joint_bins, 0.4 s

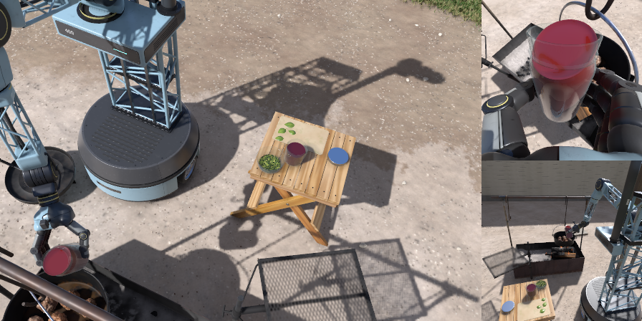R joints -5 65 10 107 147 36 -82, 776 284 660, 53 52 -67, 59 -79 -15, 85, tips 0 -56 176, 30 51 178, 0 53 178, -30 51 178. Torso joints 474. Camera 1015 889 1937, -53 -17 -83, -41 91 7

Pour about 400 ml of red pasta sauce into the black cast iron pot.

152 126 161 115 90 54 163 118 128 128 128 128 128 128 128 128 128 128 128 128 129
